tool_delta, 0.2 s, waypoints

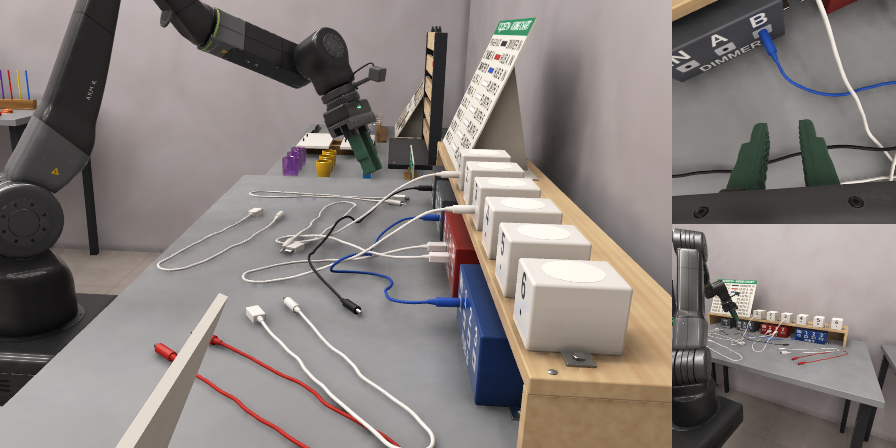R 69 239 1185, 42 89 -19, -43 1 -90, 23. Base. Camera 362, 0 28 96, 100 -1 0

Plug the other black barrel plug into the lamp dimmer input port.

R508562499494499510500 B500500500
